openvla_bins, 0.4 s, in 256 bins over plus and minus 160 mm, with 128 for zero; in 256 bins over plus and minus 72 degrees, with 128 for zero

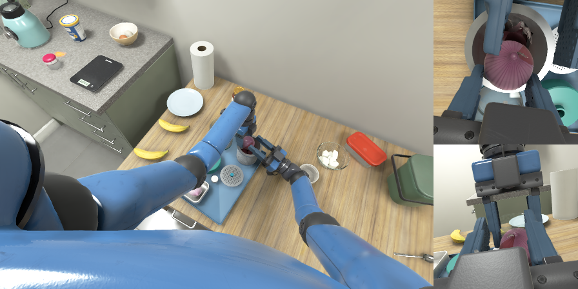R 156 -5 857, -76 -64 8, 62 -69 37, 46. L 119 -23 911, 10 55 83, -62 69 -38, 55. Base. Camera 917, 0 -49 -87

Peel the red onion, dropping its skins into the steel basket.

128 123 135 122 135 124 92 128 128 128 128 128 128 123 128 128 128
